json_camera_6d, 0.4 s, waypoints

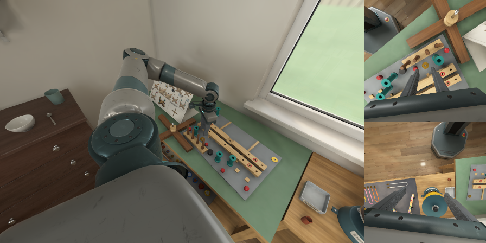R 628 274 148, 0 70 71, -47 -63 62, 128. L 127 53 782, 0 70 71, -26 -69 68, 40. Base. Head 62 45. Camera 691, 0 -70 -71
{"right": {"position": [0.628, 0.274, 0.148], "rotation": [-0.883, 0.336, -0.329, -0.470, -0.628, 0.621], "gripper": 0.128}, "left": {"position": [0.127, 0.053, 0.782], "rotation": [-0.965, 0.189, -0.183, -0.262, -0.688, 0.676], "gripper": 0.040}, "base": [0.000, 0.000, 0.000], "head": [1.081, 0.791]}

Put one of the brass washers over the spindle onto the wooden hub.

{"right": {"position": [0.628, 0.274, 0.148], "rotation": [-0.883, 0.336, -0.329, -0.470, -0.628, 0.620], "gripper": 0.128}, "left": {"position": [0.128, 0.107, 0.838], "rotation": [-0.965, 0.188, -0.182, -0.262, -0.688, 0.677], "gripper": 0.040}, "base": [0.000, 0.000, 0.000], "head": [1.081, 0.791]}
